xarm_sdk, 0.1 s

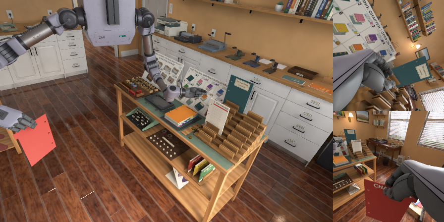R 419 -480 306, -18 49 -85, 81 57 15, 0, tips 15 40 124, 21 52 126, 5 51 125, -12 43 55, -28 40 51. L 420 497 250, 87 49 7, 47 -86 20, 13, tips 15 -33 125, 22 -61 125, 5 -61 125, -11 -40 66, -27 -38 60. Base. Camera 1247 -357 867, -68 46 -56, 51 86 8
right.set_servo_cartesian([419.3, -479.5, 306.3, 169.9, -30.1, 130.1])
right.set_gripper_position(0)
right.move_thumb(15.3, 40.3, 123.8)
right.move_index(20.8, 51.5, 125.7)
right.move_middle(5.0, 51.1, 125.1)
right.move_ring(-11.8, 42.9, 55.5)
right.move_little(-27.8, 40.5, 50.7)
left.set_servo_cartesian([419.9, 496.8, 249.8, 70.1, -77.6, 138.9])
left.set_gripper_position(117)
left.move_thumb(15.2, -32.5, 124.6)
left.move_index(21.7, -60.7, 125.3)
left.move_middle(5.0, -60.8, 124.7)
left.move_ring(-11.3, -40.0, 66.2)
left.move_little(-27.1, -37.7, 59.8)
base.move(0.0, 0.0, 0.0)

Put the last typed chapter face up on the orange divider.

right.set_servo_cartesian([420.1, -480.2, 307.2, 169.9, -30.0, 130.1])
right.move_thumb(19.3, 65.7, 111.7)
right.move_index(19.8, 35.4, 118.7)
right.move_middle(5.0, 40.2, 119.1)
right.move_ring(-11.7, 43.0, 55.4)
right.move_little(-27.6, 40.6, 50.8)
left.set_servo_cartesian([453.8, 472.8, 216.2, 65.3, -85.8, 138.6])
left.set_gripper_position(114)
left.move_thumb(15.2, -32.9, 124.5)
left.move_index(21.5, -61.1, 125.3)
left.move_middle(5.0, -60.4, 124.8)
left.move_ring(-11.3, -40.7, 65.8)
left.move_little(-27.1, -37.0, 59.2)
base.move(0.2, 0.0, 0.0)
